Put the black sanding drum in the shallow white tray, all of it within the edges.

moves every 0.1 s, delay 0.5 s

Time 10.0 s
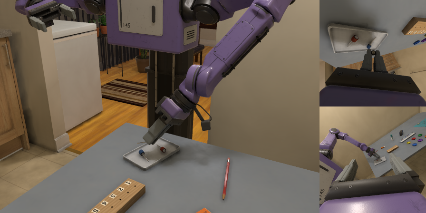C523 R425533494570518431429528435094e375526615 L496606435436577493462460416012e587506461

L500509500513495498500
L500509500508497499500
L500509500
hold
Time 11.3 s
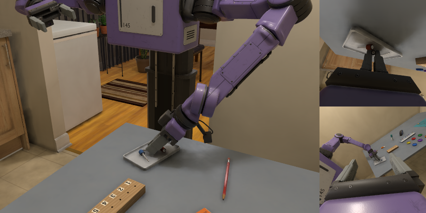C523 R425533494570518431429528435094e375526615 L497614437437576515477500403012e587516458

L500496500
L501491500
L502482500
L504473499500500500540
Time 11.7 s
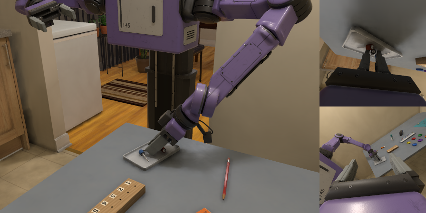C523 R425533494570518431429528435094e375526615 L497614437437576515477500403020e587516458

L508464498
L511458498500500500540e521486521
L514459497500500500525
L514464497500500500523
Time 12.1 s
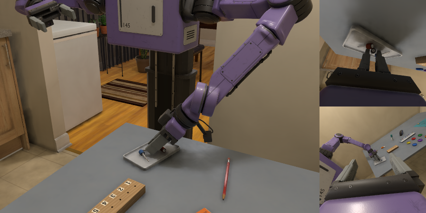C523 R425534493570518431429528435094e375526615 L497613437437576515477500403020e588515459

L512474498
L509482499
L506490499
hold
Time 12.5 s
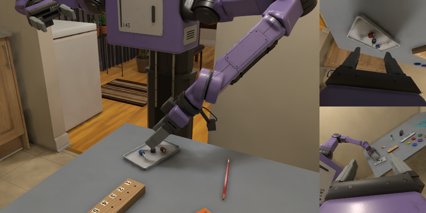C523 R425534494570518431429529435094e375526615 L499603437437576515477499403071e593512463

hold
hold
hold
hold
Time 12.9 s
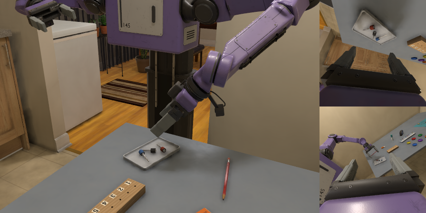C523 R425533494570518431429528435094e375526615 L503593436437576514477499403094e598508470

hold
hold
hold
hold
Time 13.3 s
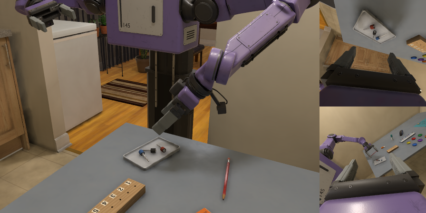C523 R425533494570518431429528435094e375526615 L504592436437576515477499403094e598508470

hold
hold
hold
hold
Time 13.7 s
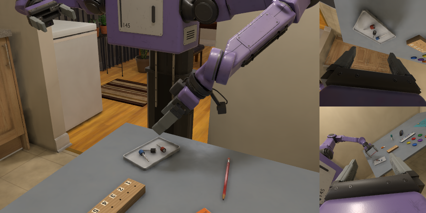C523 R425533494570518431429528435094e375526615 L504592436437576515477499403094e598508470

hold
